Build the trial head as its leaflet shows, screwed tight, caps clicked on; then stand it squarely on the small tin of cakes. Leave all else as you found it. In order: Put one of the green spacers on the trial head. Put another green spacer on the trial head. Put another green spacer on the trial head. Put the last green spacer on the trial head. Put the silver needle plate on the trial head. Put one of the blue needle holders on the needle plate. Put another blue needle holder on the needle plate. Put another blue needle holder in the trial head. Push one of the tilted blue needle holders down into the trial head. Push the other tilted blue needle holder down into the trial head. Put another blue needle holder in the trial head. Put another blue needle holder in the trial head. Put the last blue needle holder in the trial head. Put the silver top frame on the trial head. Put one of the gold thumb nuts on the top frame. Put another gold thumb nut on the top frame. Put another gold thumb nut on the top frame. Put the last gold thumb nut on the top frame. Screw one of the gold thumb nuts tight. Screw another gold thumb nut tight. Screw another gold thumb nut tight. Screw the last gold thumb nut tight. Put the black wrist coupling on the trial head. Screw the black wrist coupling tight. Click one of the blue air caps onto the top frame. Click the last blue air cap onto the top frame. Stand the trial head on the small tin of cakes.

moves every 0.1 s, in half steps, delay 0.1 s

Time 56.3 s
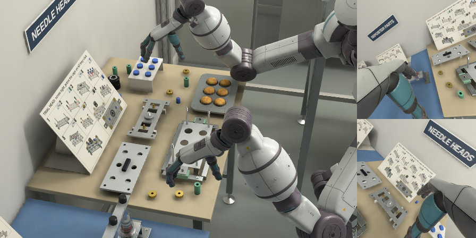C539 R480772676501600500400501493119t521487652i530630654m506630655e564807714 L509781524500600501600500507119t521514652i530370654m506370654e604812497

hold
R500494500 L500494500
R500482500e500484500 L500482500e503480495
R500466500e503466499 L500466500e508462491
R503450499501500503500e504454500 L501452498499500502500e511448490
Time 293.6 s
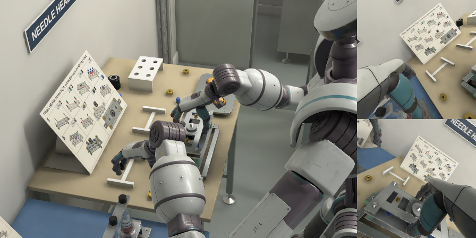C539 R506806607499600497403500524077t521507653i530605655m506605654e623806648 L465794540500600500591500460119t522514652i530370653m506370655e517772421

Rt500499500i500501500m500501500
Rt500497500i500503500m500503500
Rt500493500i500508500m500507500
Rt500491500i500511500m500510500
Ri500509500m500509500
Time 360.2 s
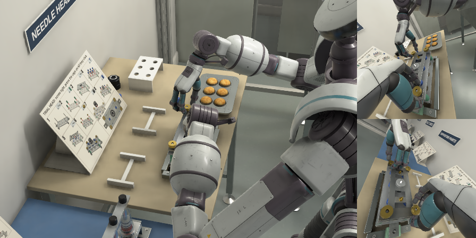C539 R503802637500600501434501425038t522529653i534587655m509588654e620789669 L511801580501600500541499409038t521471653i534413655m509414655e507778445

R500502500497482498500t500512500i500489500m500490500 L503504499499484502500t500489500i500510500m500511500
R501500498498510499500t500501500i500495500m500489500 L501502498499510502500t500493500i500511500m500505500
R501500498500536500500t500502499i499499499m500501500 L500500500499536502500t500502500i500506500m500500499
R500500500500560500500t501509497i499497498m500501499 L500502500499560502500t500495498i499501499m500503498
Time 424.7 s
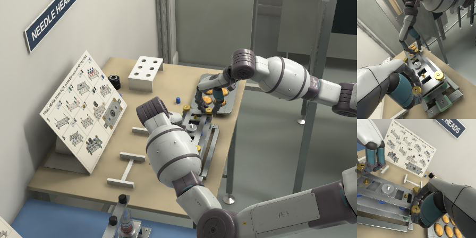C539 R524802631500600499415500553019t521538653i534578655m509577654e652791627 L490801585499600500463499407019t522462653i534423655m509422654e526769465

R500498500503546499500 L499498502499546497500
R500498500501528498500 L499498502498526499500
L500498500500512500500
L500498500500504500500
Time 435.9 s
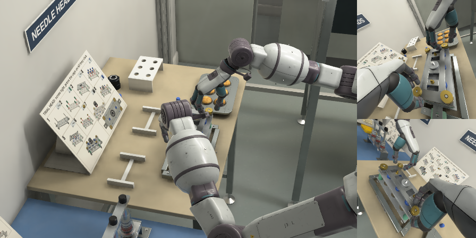C539 R524801631501600502404501471038t521529653i534587654m509586654e656777640 L490801585501600500546499411038t522471653i534412655m509413655e534781458

R499500502498428499500t501502500 L502502501498430503500t500497500i500503500m500501500
R498502499498446499500t501505501i500497501m500496500 L502502501498448503500t500494500i500507500m500505500
R498502499498466499500t500508501i500493501m500492500 L500504500498466503500t500491500i500509500m500508500
R501502498498492499500t500510500i500490500m500490500 L501504498497492501500t500489500i500511500m500510500
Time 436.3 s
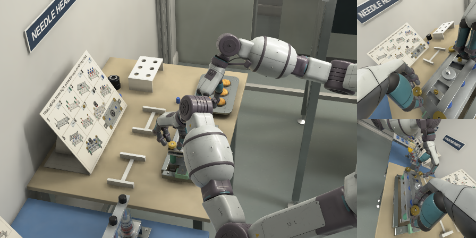C539 R524802632499600501430500429037t521529653i534586654m509587655e646773641 L490801585501600501582500443036t522470653i533414655m509413655e540786465

R500498500498516499500t500511500m500489500 L501502498497516501500t500490500i500507500m500510500
R500498500498540499500t500500499i500493500m500494500 L498500499499540502500t500499499i500502499m500501499
R500498500500560500500t501504498i499497499m500499498 L499502497500558500500t500494497i500503498m500502498
R501500498500576500500t502510497i499496498m500497497 L499502497498574499500t500488496i499506498m500504497
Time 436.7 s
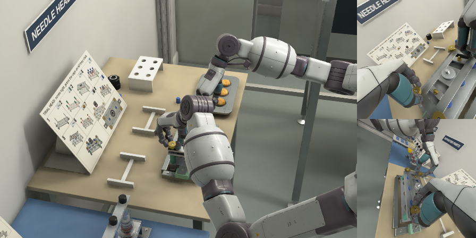C539 R524802632500600500426500433021t521536654i534578655m509577656e648774640 L490801585500600500579500439021t522464655i534423656m509422656e539786464

R502500501500586500500t502516496i499495498m499495497e540550471 L498500499498588499500t500485496i499508498m500506498
R502498501501590503500i499494498m499494498e525562457 L498500499501592498500m500506498
R500498500501592503500i499492498m499493498 L498500499502592497500m500506498
R500498500502592501500 L500500500502592497500t498486496i499509497
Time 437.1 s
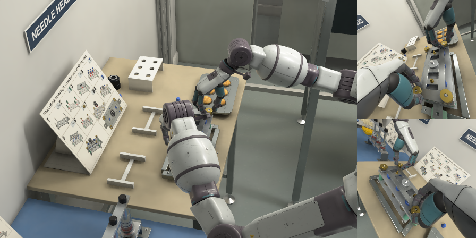C539 R524802631501600499401501487019t521538653i534578655m509577654e656783636 L490801585499600499529499404020t524462653i534422655m509422654e532778457

R500498500502594501500 L499500502500592496500
R500500500502590501500t503514496 L499500502499588497500
R500500500503580499500e455524463 L499498502499580497500
R500498500503566499500 L499498502499566497500
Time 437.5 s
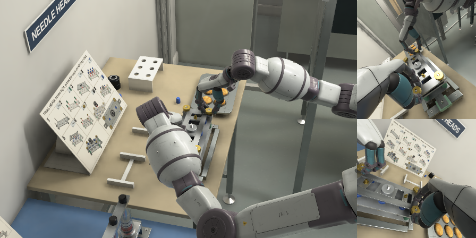C539 R523802631500600499415500553019t521538653i534577655m508576655e652792626 L490801585499600500463500407019t522462653i534424655m509422654e527769464

R500498500503546499500 L501500503498546499500
R500498500501526498500 L502498501498526499500
R500500500501512498500 L502498501498512499500
hold
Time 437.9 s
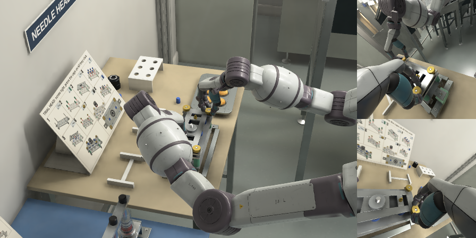C539 R523802631499600499439500579019t521537653i534577655m508576654e645795621 L490801585500600500433500426019t522462653i534424655m509422654e525763474

hold
R500498500501490498500t501509498i499496499m500497499 L502498501500490500500t500492498i499504499m500503499
R500498500501476498500t500501500i500499500m500499500 L501498503500478500500t500499500i500501500m500501500
R499496502500458500500t500499500i500501500m500501500e534480532 L501498503500458500500t501500500i500499500m500499500
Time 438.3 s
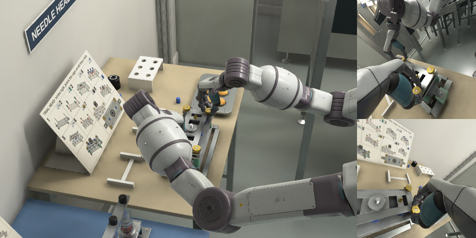C539 R523802631500600500438500579019t521537653i534578655m508576654e645794621 L490801585500600500434500425020t522463653i534424655m509422654e525763474

R499496502500440500500 L500496500500440500500t500500499
R500496500499422502500t500500499i500501500m500501500 L501498498502424501500t500500499i500499500m500499500
R500500500499412502500t499500500i500501500m500502500 L501500498502412501500i500499500m500498500
R501500503499408502500t499497500i500504500m500505500 L503502499502408501500t500503500i500496500m500496500
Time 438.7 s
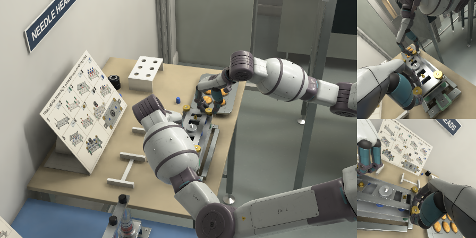C539 R523801631501600501411500546023t522535653i535579655m508577655e653788629 L490801585500600499470499404023t522465653i535422655m509421654e527769464

R501498503497408501500t500493500i500508500m500510500 L502500501502410501500t500507501i499490500m500493500e527544470
R499500502497408501500i499507500 L500502500502410501500i499492500
R499502502497408501500t500497500m501505500e473468520 L502502501501408503500t500504500
R499502502496412500500 L502502501500412504500
